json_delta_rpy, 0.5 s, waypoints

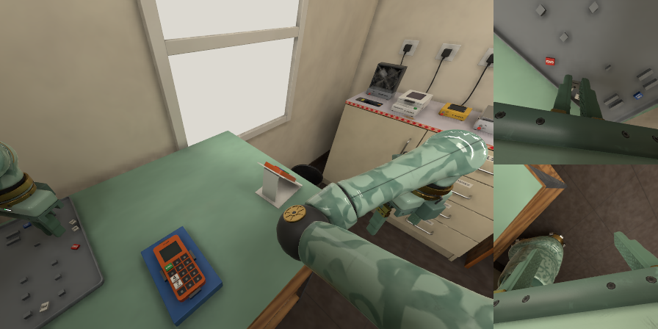R 402 -424 47, 0 0 -100, 2 -100 0, 110. L 557 366 47, 1 0 -100, 38 93 0, 13. Base. Camera 204 -18 461, 75 -17 -63, -21 -98 0

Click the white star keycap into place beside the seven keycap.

{"right": {"position": {"x": -0.3, "y": -0.2, "z": 0.1}}, "left": {"position": {"x": -109.7, "y": -167.4, "z": 17.8}, "rotation": {"roll": 0.0, "pitch": 0.2, "yaw": 30.7}, "grip": 0.00}, "base": {"forward": -0.1, "left": 0.1, "turn_left": 0.0}}
